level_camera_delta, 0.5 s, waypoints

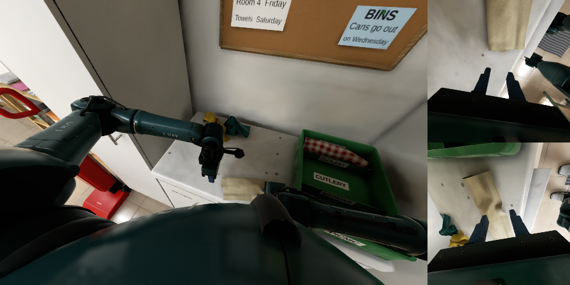R 177 511 186, 7 90 43, -13 44 -89, 47. L -3 506 277, 0 100 -2, -24 -1 -97, 35. Base. Camera 581, 0 75 66, 100 0 0

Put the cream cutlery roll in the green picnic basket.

R493494537467501504529 L500500500500500500500 B500500500
